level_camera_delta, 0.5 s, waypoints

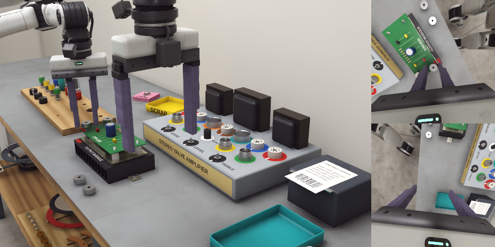R -49 272 649, 0 100 0, 83 1 56, 108. L -260 378 1002, 0 100 0, -98 0 -19, 34. Camera 1288, -1 36 93, 100 3 0

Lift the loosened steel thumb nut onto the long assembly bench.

R500500500 L500500499500609499500
